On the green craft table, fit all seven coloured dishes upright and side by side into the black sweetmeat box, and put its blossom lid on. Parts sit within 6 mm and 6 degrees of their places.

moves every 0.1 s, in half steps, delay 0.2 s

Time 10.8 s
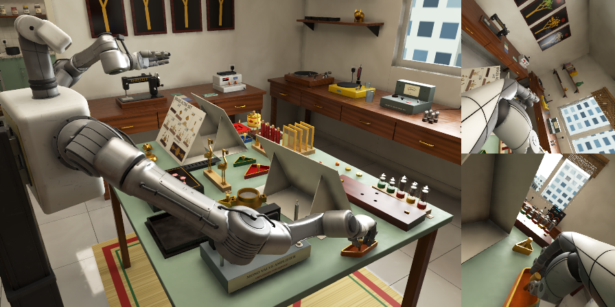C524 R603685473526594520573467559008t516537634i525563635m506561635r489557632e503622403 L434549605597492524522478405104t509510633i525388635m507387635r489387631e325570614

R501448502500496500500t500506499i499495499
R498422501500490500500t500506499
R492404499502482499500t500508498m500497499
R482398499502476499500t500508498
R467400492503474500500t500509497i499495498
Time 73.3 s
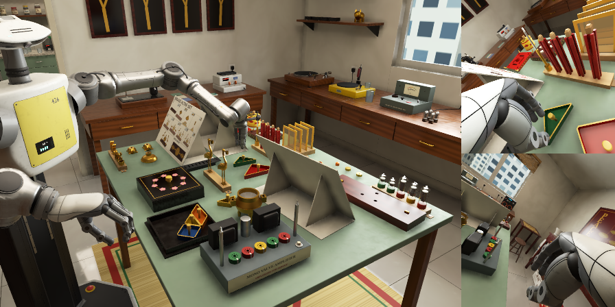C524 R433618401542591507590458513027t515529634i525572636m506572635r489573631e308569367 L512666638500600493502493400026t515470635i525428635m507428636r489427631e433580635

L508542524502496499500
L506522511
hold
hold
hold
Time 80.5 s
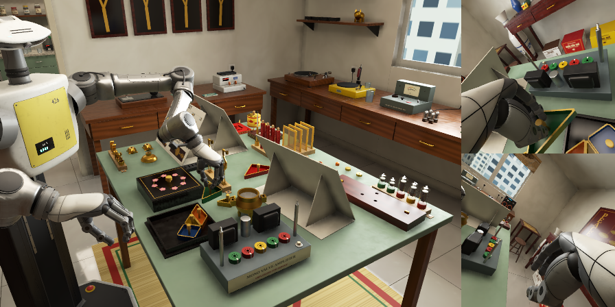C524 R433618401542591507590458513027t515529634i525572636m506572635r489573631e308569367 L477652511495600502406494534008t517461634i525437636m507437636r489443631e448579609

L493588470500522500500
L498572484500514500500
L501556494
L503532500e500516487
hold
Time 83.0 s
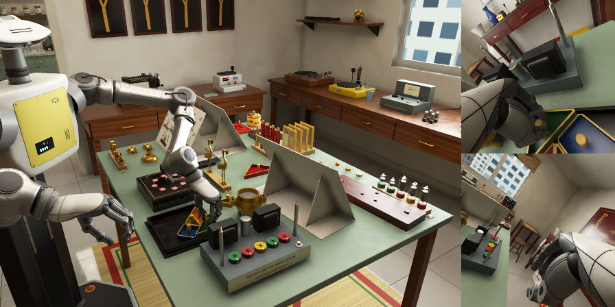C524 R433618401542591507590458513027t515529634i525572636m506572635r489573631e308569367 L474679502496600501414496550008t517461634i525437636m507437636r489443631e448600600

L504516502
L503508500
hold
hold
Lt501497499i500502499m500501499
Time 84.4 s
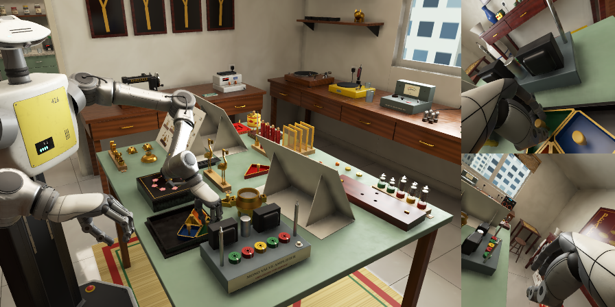C524 R433618401542591507590458513027t515529634i525572636m506572635r489573631e308569367 L474683502496600501414496550016t516465635i525433636m507433635r489439631e447603599

Lr500496500
hold
L504486505
L506456508499498498500i499501500e508466501
L509428516499496498500t500502500i499498500m500498500r500497500e510446510
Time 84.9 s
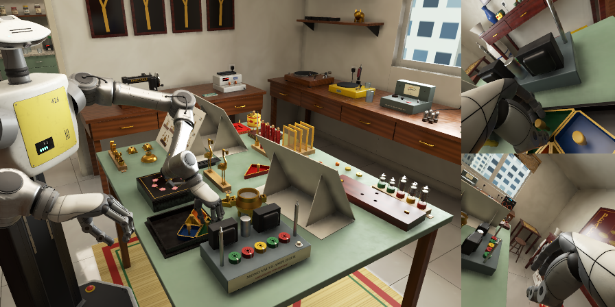C524 R433618401542591507590458513027t515529634i525572636m506572635r489573631e308569367 L474683502496600501414496550023t515469635i525430636m507430635r489430631e447602599

L512414526499494498500e507438520
L519410536499492498500i500498500e503434525
L526412543499490498500
L533416548499488498500
L538422554500488497500
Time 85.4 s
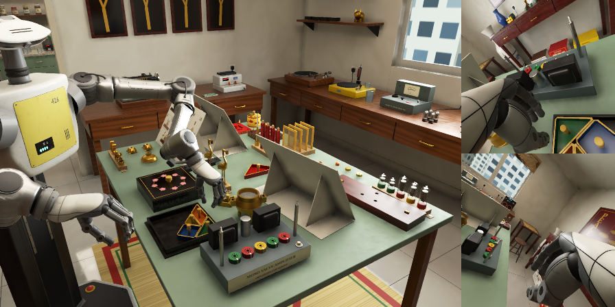C524 R433618401542591507590458513027t515529634i525572636m506572635r489573631e308569367 L477662508499600500411499546027t515471635i524428636m507428635r489427631e448589606

L543426555500488497500
L548430559500488497500e486440535
L550430560499488496500
L551432562499488496500
L552436561499488498500
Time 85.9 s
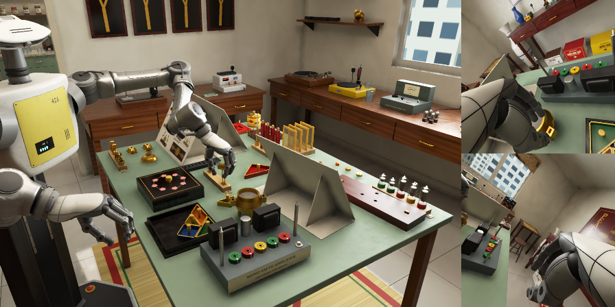C524 R433618401542591507590458513027t515529634i525572636m506572635r489573631e308569367 L488641522502600499406502535027t515471635i525428636m507428635r489427631e444574618

L552436561499488498500
L551436559499488496500
L552434561499490496500
L550434560500490497500e480456517
L546434558500490497500
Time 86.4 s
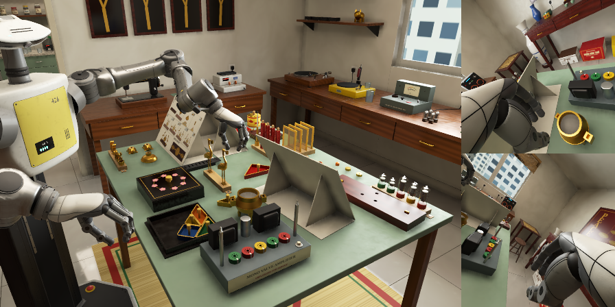C524 R433618401542591507590458513027t515529634i525572636m506572635r489573631e308569367 L500622538505600498403505525027t515471635i525428636m507428635r489427631e437563627

L540440550500492497500
L535452541
L524468529
L513488515
L505500504
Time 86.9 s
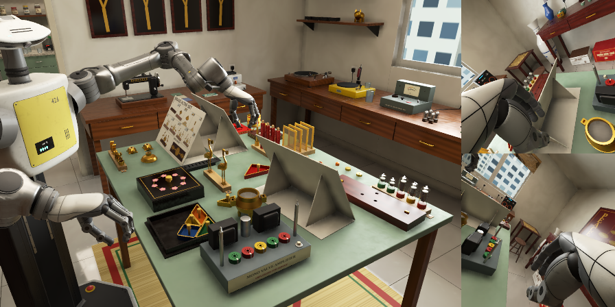C524 R432618401542591507590458513027t515529634i525572636m506572635r489573631e308569367 L510606552507600498402507519027t515471635i525428636m507428635r489427631e432555632

hold
hold
B502499501
B507498503
B515496506
B523494510
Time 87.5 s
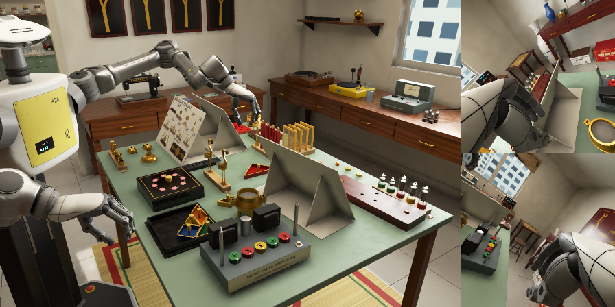C524 R433618401542591507590458514027t515529634i525572636m506572635r489573631e309569367 L511605553507600498402507519027t515471635i525428636m507428635r489427631e432554632

B530493513
B537491516
B543489519
B548488522
B552488523
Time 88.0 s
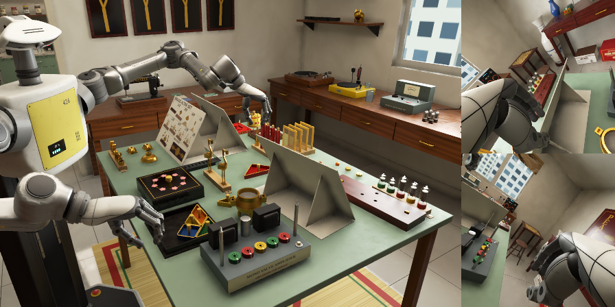C524 R452618398541591509589458518027t515529634i525572636m506572635r489573631e327569360 L523605553507600499401507514027t515471635i525428636m507428635r489427631e439554630

B554487524
B556486525
B557486525
B557486525
B556487525
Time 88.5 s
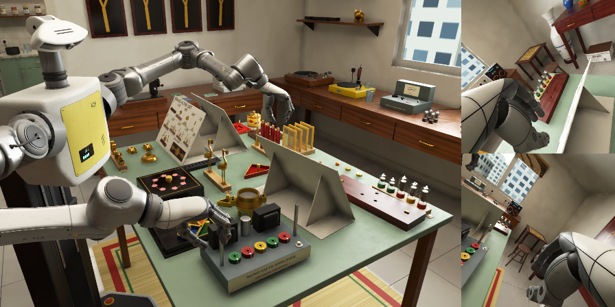C524 R489618396540591512587458526027t515529634i525572636m506572635r489573631e366569348 L546605557507600500400507506027t515471635i525428636m507428635r489427631e454554626

B553488525
B549489521
B544489519
B538490516
B530492513
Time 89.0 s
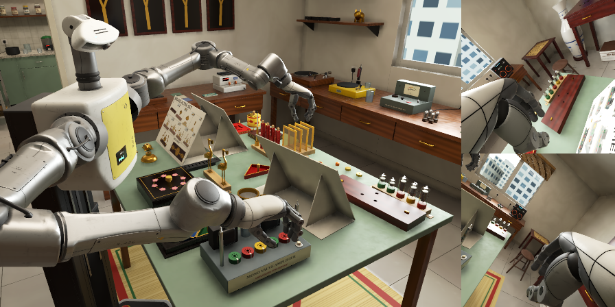C524 R522618397539591515585458532027t515529634i525572636m506572635r489573631e408569338 L566606562507600500400507498027t515471635i525428636m507428635r489427631e472555622

B524494509
B517496506
B509498504
hold
hold
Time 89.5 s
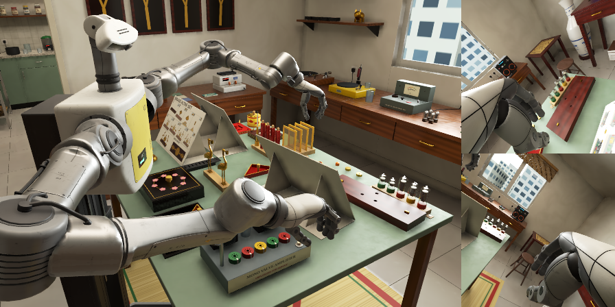C524 R542618398538591517583458536027t515529634i525572636m506572635r489573631e429569334 L578605565507600501400507493027t515471635i525428636m507428635r489427631e480554622

hold
hold
hold
hold
hold
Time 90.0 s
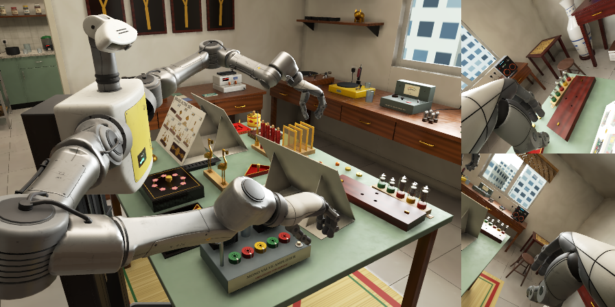C524 R541618399539591517583458536027t515529634i525572636m506572635r489573631e430569334 L577605566507600500401507493027t515471635i525428636m507428635r489427631e480554622

hold
hold
hold
L513530525500498500500
L523558548500496500500
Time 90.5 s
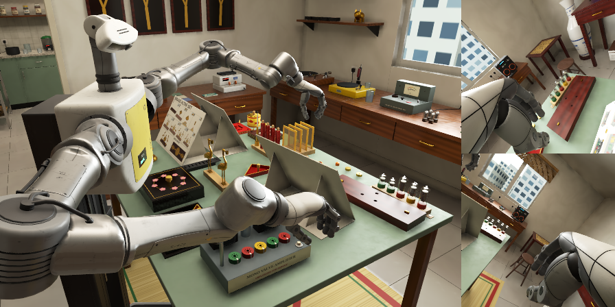C524 R542618399539591517583458536027t515529634i525572636m506572635r489573631e430569334 L577605566507600500401507493027t515471635i525428636m507428635r489427631e480554622

L530578565499492498500
L532584571499490496500
L533586572501488494500
L533586572502488496500
L533584572502488496500e509536498
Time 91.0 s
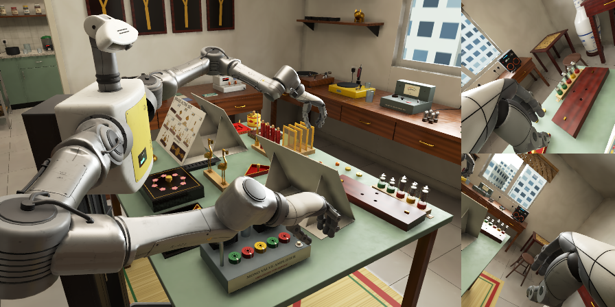C524 R542618399539591517583458536027t515529634i525572636m506572635r489573631e430569334 L583619578508600501401508488027t515471635i525428636m507428635r489427631e480561624

L535584574501486494500e508534497
L535584574501486494500e508540497
L536584575501486494500
L534584577501486494500
L531588576502486496500
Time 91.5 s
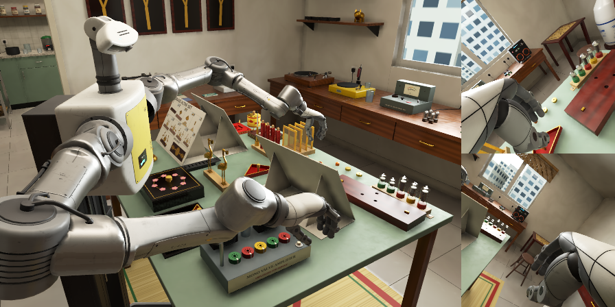C524 R542618399539591517583458536027t515529634i525572636m506572635r489573631e430569334 L592642598512599503404512475027t515471635i525428636m507428635r489427631e482572624

L529588573502486496500
L528586571502486496500
L526586565502488496500
L520584557502490496500e515556474
L515576541502494496500e514548475
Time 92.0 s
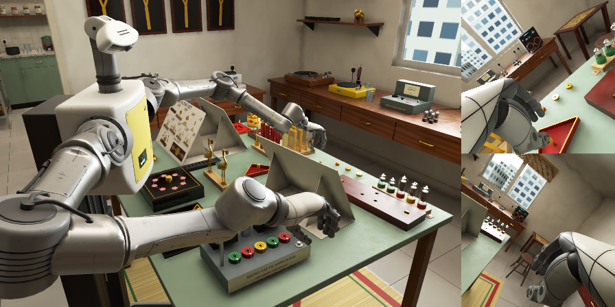C524 R542618399539591517583458536027t515529634i525572636m506572635r489573631e430569334 L599662616514599505408515465027t515471635i525428636m507428635r489427631e486588620

L510562527
L507538512
hold
L504504502
R502502503
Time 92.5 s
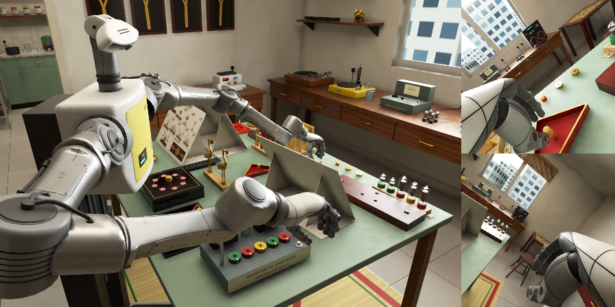C524 R542618399539591517583458536027t515529634i525572636m506572635r489573631e430569334 L602678625515599507410517461027t515471635i525428636m507428635r489427631e490600614

hold
hold
L504508502
hold
hold
hold
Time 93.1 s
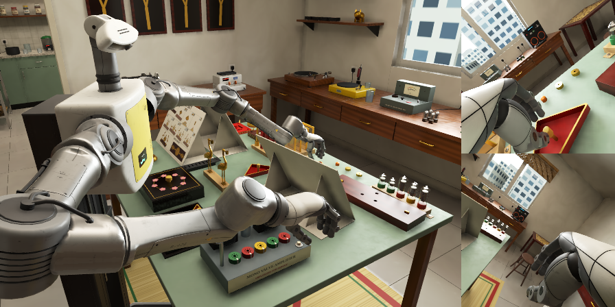C524 R542618399539591517583458536027t515529634i525572636m506572635r489573631e430569334 L602678625516598507410517461027t515471635i525428636m507428635r489427631e490600613

L502520503
L501534504
L502538503
L504532502
L502518503
hold
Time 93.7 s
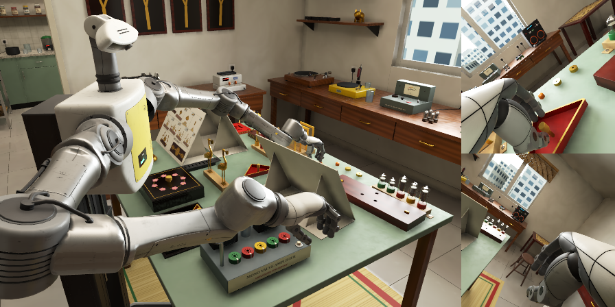C524 R542618399539591517583458536027t515529634i525572636m506572635r489573631e430569334 L601683625516599507410517461027t515471635i525428636m507428635r489427631e490604612

hold
L504506502t501497500i500503500m500502500r500502500
Lt501494500i500506500m500505500r500505500
Lt501494500i500506500
Lt501495500i500506500m500505500r500505500
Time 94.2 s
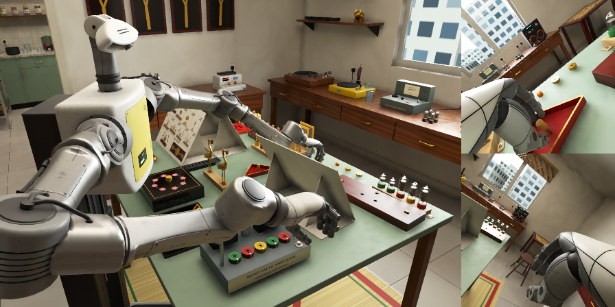C524 R541618399539591517583458536027t515529634i525572636m506572635r489573631e430569334 L601684625516598507410517461026t515470635i525428636m507428635r489427631e490605611

Lt501495500i500506500m500505500r500505500
Lt501495500i500506500m500505500r500505500
Lt501495500i500507500m500505500r500505500
Lt500500499i500501499m500506500r500505500
Lt501496498i500504498m499501499r500507500
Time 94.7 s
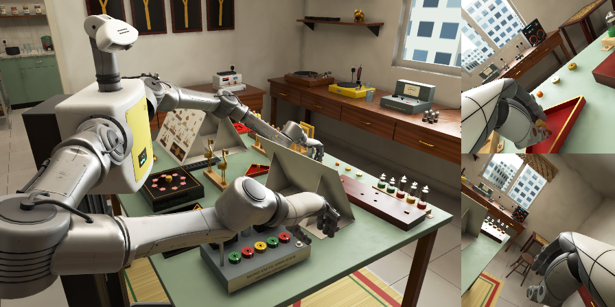C524 R542618399539591517583458536027t515529634i525572636m506572635r489573631e430569334 L602685625516598507410517461010t516463635i525437636m507436636r489435631e490605611

Lt501491497i499505497m499501498r500506500
Lt502486496i499507498
Lt501490498i499505499m500502499
L501502502t501491498
L501492502t500493498i499506498m500504499
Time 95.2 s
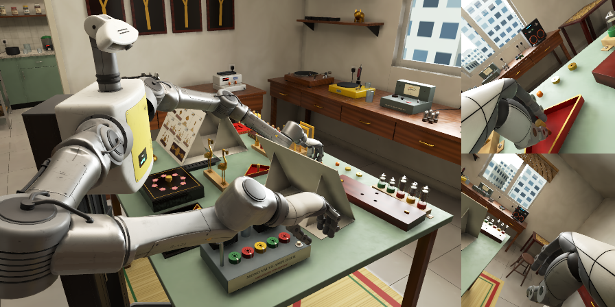C524 R542618399539591517583458536027t515529634i525572636m506572635r489573631e430569334 L602685625516598507410517461007t517461634i525439635m506437635r489444632e490605611

L504478502t500492498
L502452499499506498500
L499426496500512500500t500491497i498506498
L493410490498520501500t501490497e478414544
L491404484498528501500t501489496e480404540
